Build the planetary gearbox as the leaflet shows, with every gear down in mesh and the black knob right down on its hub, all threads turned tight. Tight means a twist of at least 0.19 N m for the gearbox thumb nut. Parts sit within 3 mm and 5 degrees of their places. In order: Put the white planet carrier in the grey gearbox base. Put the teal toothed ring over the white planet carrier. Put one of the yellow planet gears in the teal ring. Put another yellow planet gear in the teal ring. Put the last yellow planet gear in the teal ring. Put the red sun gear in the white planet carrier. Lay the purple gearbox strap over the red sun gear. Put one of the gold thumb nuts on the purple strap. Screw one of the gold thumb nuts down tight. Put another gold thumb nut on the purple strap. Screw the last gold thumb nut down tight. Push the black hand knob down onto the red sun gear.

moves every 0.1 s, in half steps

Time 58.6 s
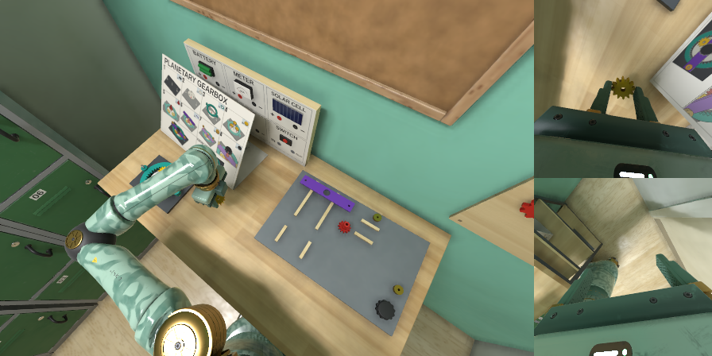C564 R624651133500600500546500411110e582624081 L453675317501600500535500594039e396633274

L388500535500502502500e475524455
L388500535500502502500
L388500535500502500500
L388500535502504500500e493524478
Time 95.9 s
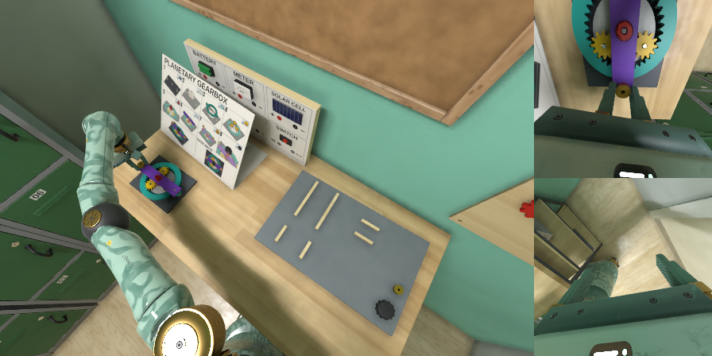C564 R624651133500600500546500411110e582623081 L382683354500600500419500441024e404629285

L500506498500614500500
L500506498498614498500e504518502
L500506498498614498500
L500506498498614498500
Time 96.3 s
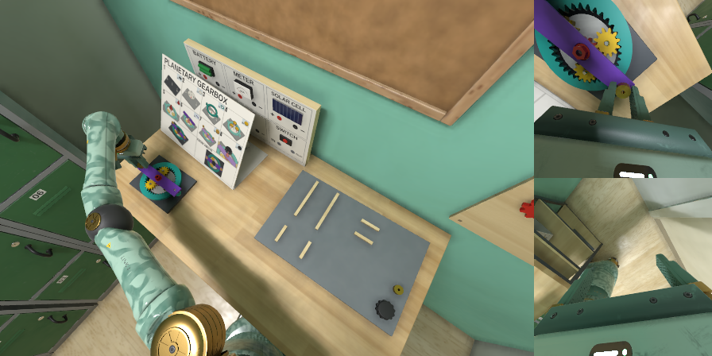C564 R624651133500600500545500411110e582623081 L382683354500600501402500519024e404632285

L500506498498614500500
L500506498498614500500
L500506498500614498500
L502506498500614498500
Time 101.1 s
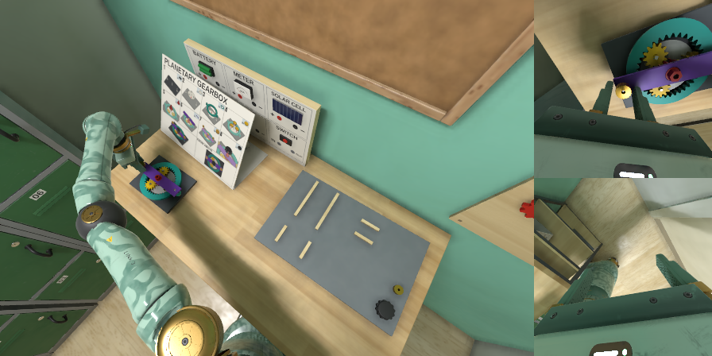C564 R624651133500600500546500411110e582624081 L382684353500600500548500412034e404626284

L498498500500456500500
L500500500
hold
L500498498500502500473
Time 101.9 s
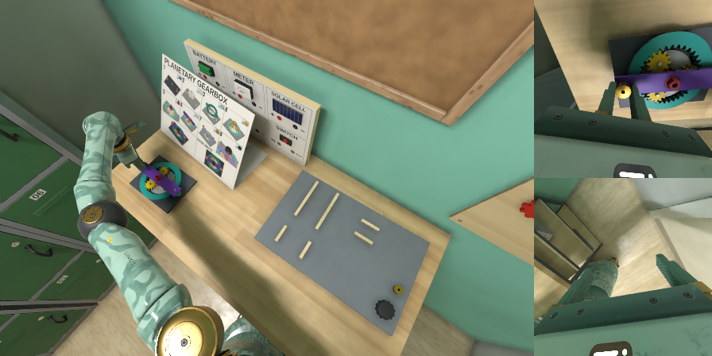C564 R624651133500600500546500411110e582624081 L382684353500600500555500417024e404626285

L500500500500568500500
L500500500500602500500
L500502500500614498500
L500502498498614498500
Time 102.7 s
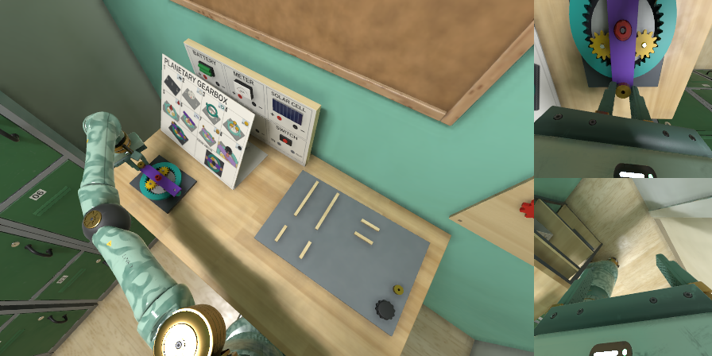C564 R624651133500600500546500411110e582624081 L382683354500600500418500442024e404630284

L500504496498612498500
L500504496498614498500
L500504496498614500500
L500504496498614500500
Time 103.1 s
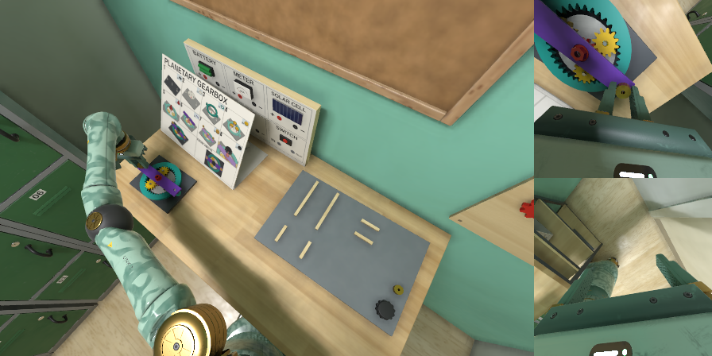C564 R624651133500600500546500411110e582624081 L382683354500600500402500521024e404632285

L500504496498614498500
L500504496498612498500
L500504496500612500500
L500504496500614500500e500520500
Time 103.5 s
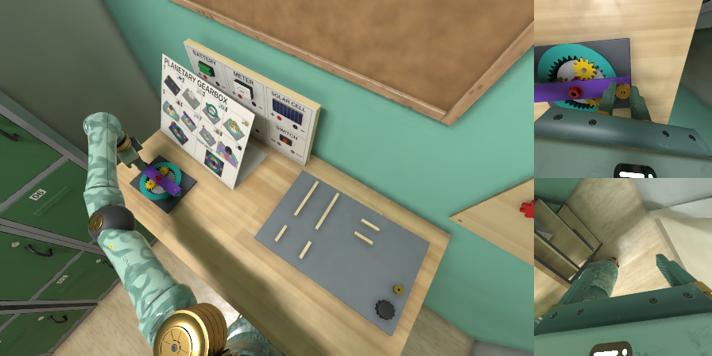C564 R624651133500600500546500411110e582624081 L382683354500600501440499580024e405634285

L500504496498614498500
L500506496498614498500
L500506496498614498500
L500506496498612498500
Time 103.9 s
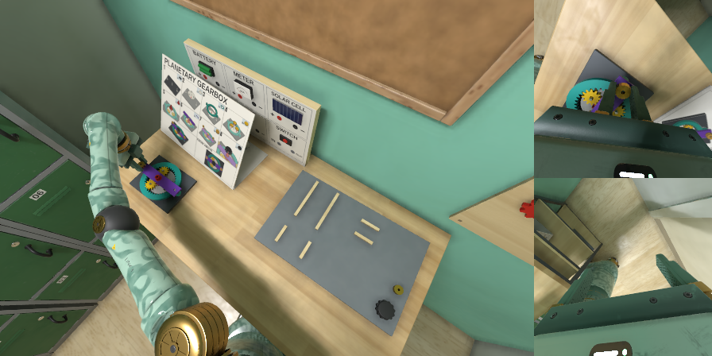C564 R624651133500600500546500411110e582624081 L382683354500600500529500596024e406636286

L500506496498612500500
L500506496500614498500
L500504498500614498500
L500504498498614498500
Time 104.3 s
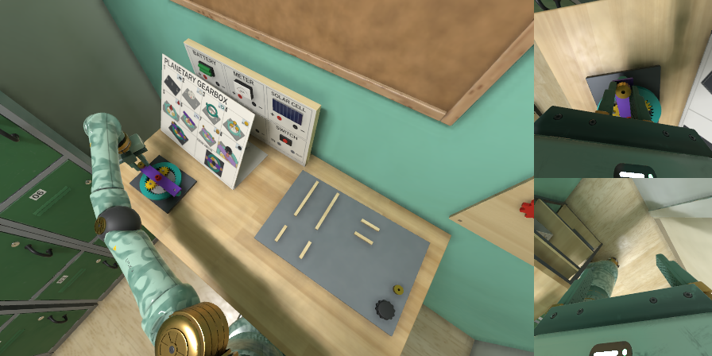C564 R624651133500600500546500411110e582624081 L382683354500600500590500543024e406637286

L500504498498614498500
L500504498500588498500
L500504498500546498500
hold
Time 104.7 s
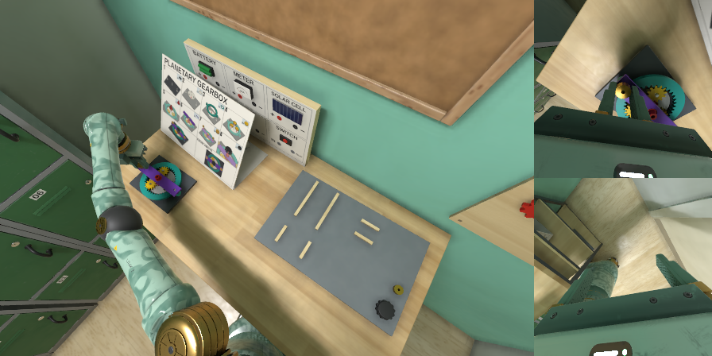C564 R624651133500600500546500411110e582624081 L381683354500600500600500493024e406638286

hold
hold
L502504498500498500510
hold
hold
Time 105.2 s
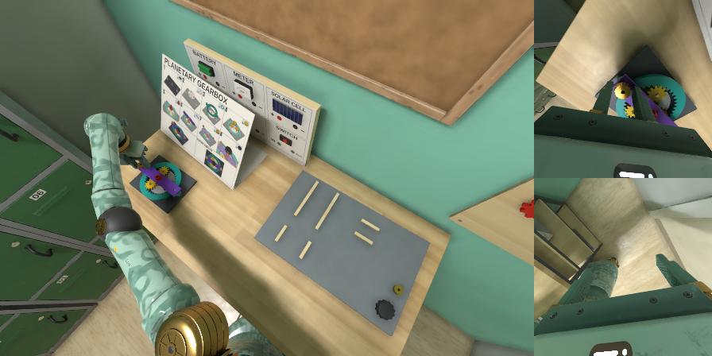C564 R624651133500600500546500411110e582624081 L382684353500600500600500493034e406638286

L500500500
L500500500500474500500
L500500500500432500500
L498498500500400500500
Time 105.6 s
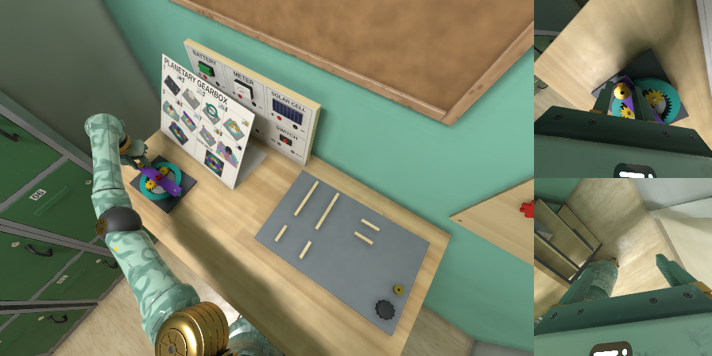C564 R624651133500600500546500411110e582624081 L382684353500600500599500516034e406638286

L498498500500386500500
L500498500500386502500
L500500500498386502500e502500500
L500500500500386500500
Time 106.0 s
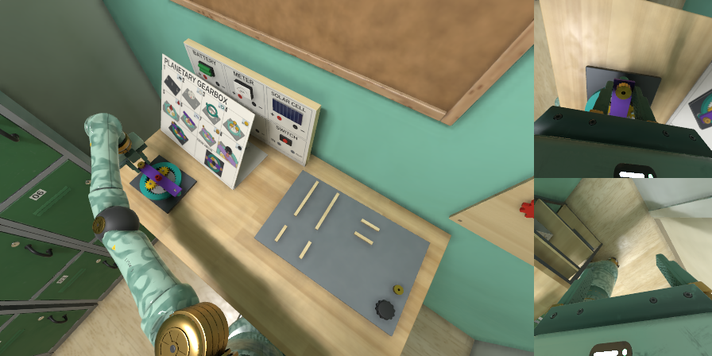C564 R624651133500600500546500411110e582624081 L382684353500600500555500583034e406637286

L498498500500386500500
L498498498500386502500
L500498500500386502500
L500500500500386500500
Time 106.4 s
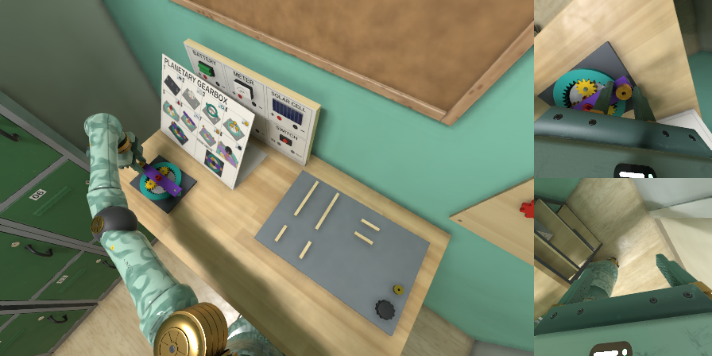C564 R624651133500600500546500411110e582624081 L382684354500600500476500597034e405635285

L498498500500386500500
L498498498500386500500
L500498498500388500500
L500500500500386500500
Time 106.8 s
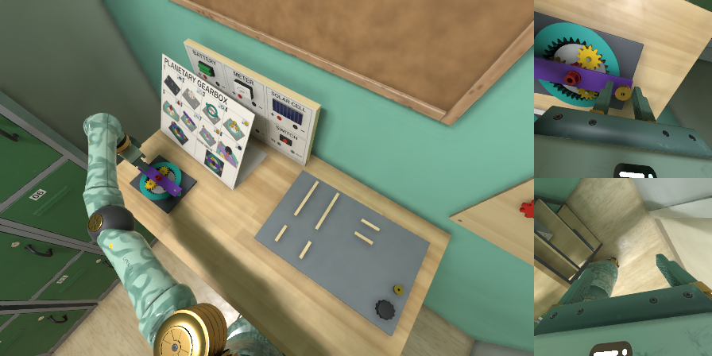C564 R624651133500600500546500411110e582624081 L382684353500600500412500548034e404633285

L498498500500386500500
L498498500500386500500e500494502
L498498500500386500500
L500500500500388500500
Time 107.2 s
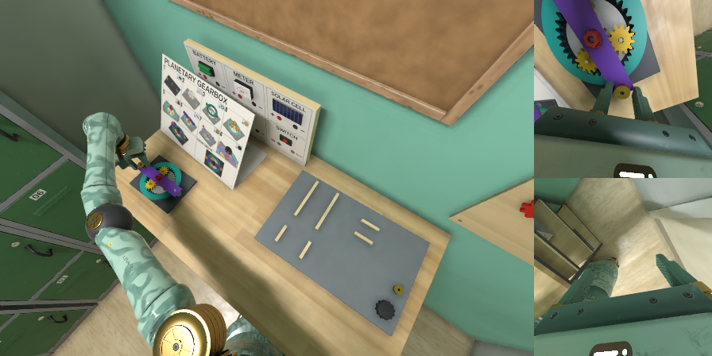C564 R624651133500600500545500411110e582623081 L381684354500600500406500467034e404631285

L500500500500386502500
L500498500500384502500
L498498498500386500500
L498498500502388500500
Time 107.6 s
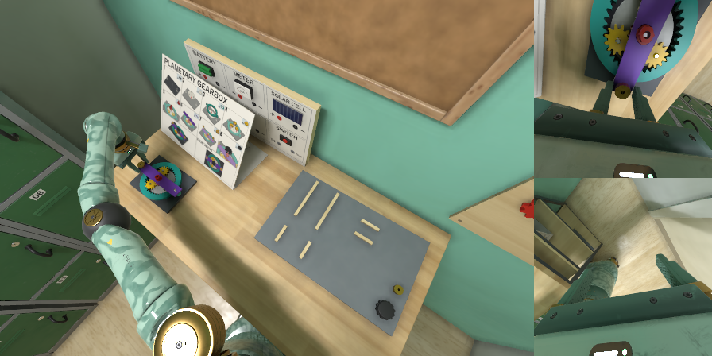C564 R624651133500600500546500411110e582623081 L381684353500600500461500408034e404629285

L500498500502388500500
L500498500500386500500
L500498500500384500500
L500498500502412500500e498496500
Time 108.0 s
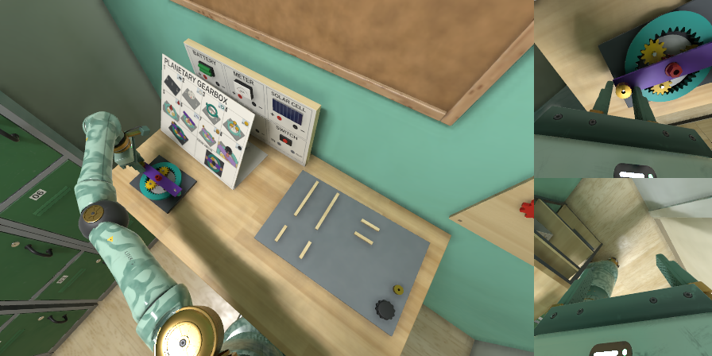C564 R624651133500600500546500411110e582623081 L382684353500600499542499409034e405626285

L498498500502456500500
hold
hold
L500500500500502500473
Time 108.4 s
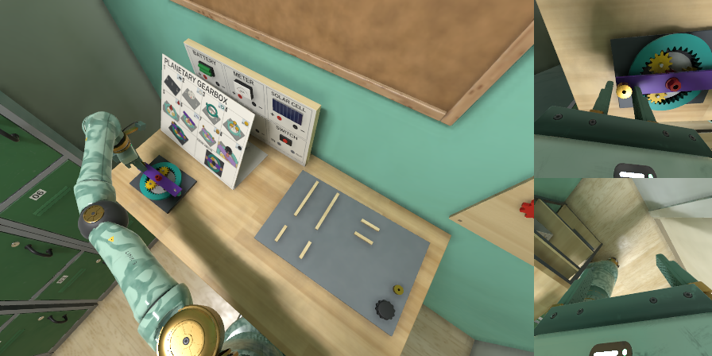C564 R624651133500600500546500411110e582624081 L381684354500600500559500419034e404626285

hold
hold
L498500500
L498500500500524500500
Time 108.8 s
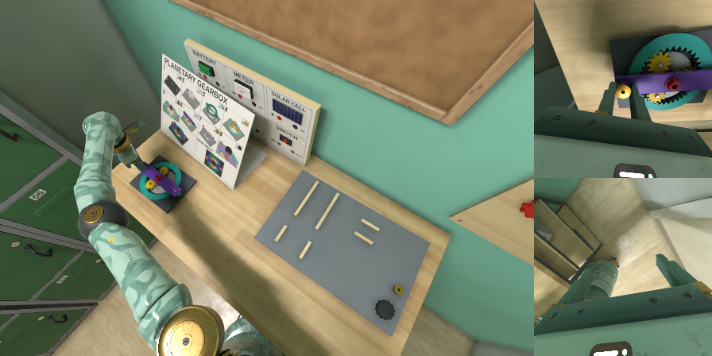C564 R624651133500600500546500411110e582624081 L382684353500600500559500419024e404626285

L498500500500568500500
L498502500500600500500
L498502500500612500500
L498502498498614500500
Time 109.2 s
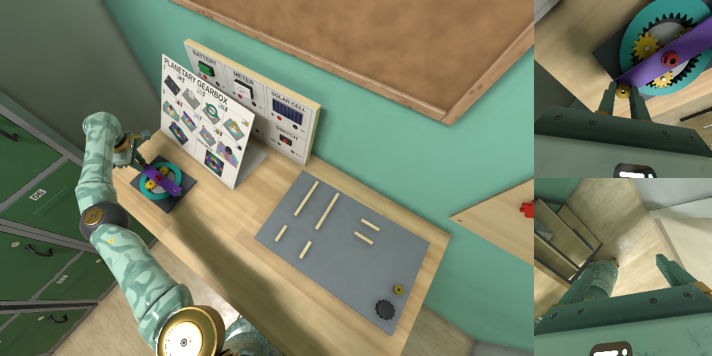C564 R624651133500600500546500411110e582624081 L382684354500600500501500400024e404628285

L498502498498614500500
L500502498498614500500
L500502498498614498500
L500504496498616498500
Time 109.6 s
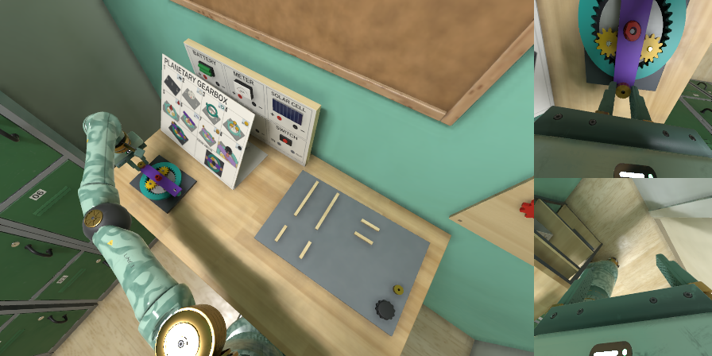C564 R624651133500600500546500411110e582624081 L382684354500600500435500424024e404630285

L498504496498616500500
L498504496500616500500
L498504496498614500500
L500504496498614498500
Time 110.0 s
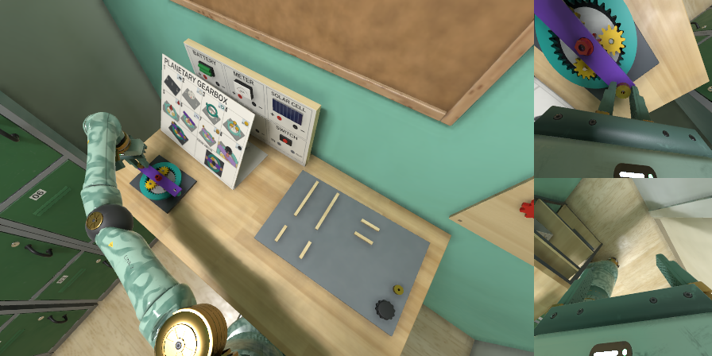C564 R624651133500600500546500411110e582624081 L382684354500600501400500508024e405632285

L498504496498614498500
L500504496498616498500
L498504496500616500500
L498506496500614500500e500520500
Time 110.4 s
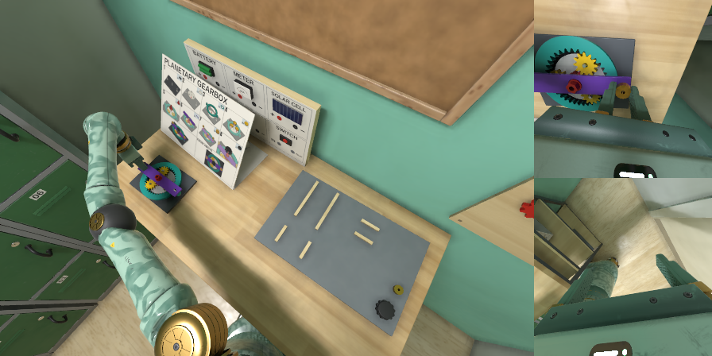C564 R624651133500600500546500411110e582624081 L382683354500600500431500572024e405634285

L498506496498614500500
L500506496498614498500
L500506496498614498500
L500506496498614498500
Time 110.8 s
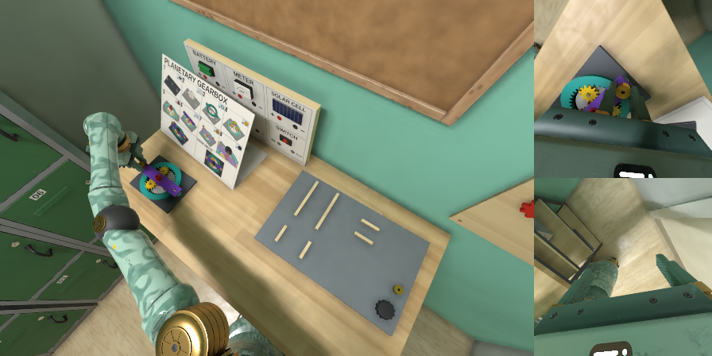C564 R624651133500600500546500411110e583624081 L382683354500600501516499599024e406636286

L498506496498616498500
L500506496500614498500
L500506496500614498500
L500506496500614498500
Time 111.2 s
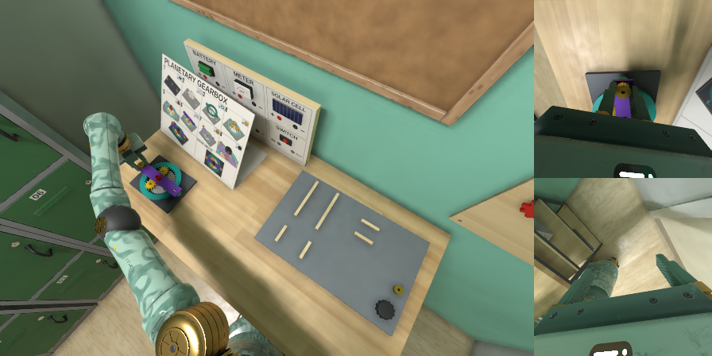C564 R624651133500600500546500411110e583624081 L381683354500600501578500563024e406637286

L500506496498614498500
L500506496498590498500
L500506496498546498500
hold
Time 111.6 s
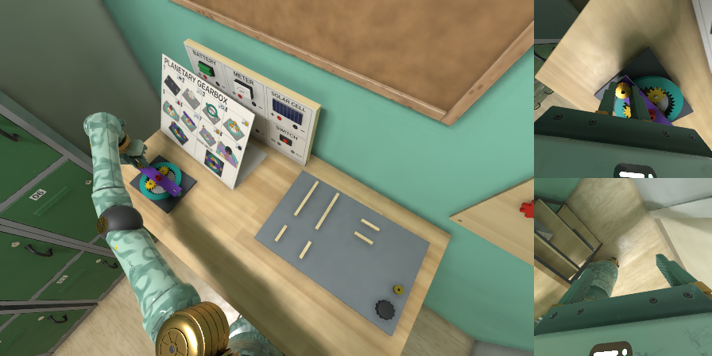C564 R624651133500600500546500411110e583624081 L381683354500600500600500498024e407638286

hold
L500506498500500500510
hold
hold
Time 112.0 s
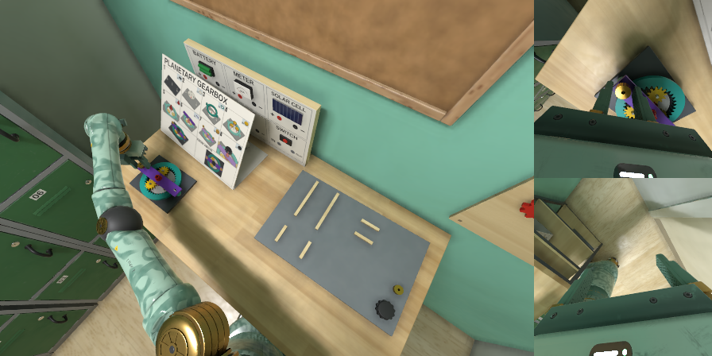C564 R624651133500600500546500411110e583624081 L381684354499600500600501496034e406638286

hold
L500500498500492498500
L500500498500454500500
L500498500500412500500
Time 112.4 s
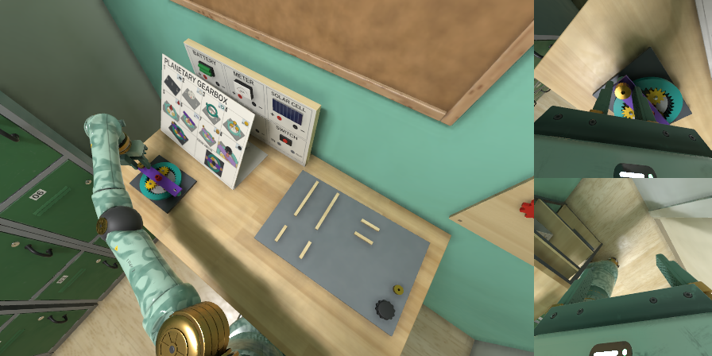C564 R624651133500600500546500411110e583624081 L381684353500600500600500509034e406638286

L500498500500390500500
L500500500498388500500
L498500500498386502500
L498498500500386502500
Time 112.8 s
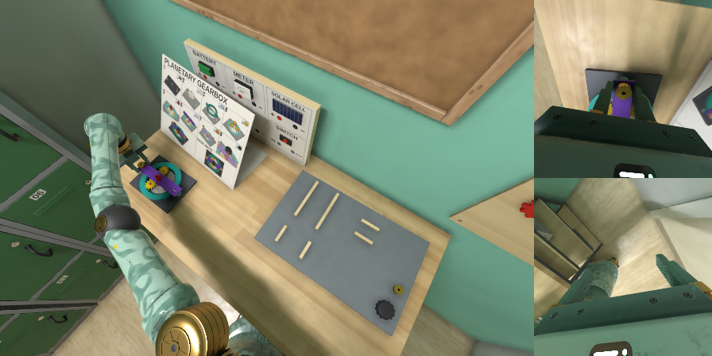C564 R624651133500600500546500411110e583624081 L382684354500600500562500579034e406636286

L498498498500386502500
L500498500500386500500
L500500500500388500500
L500500500500388502500
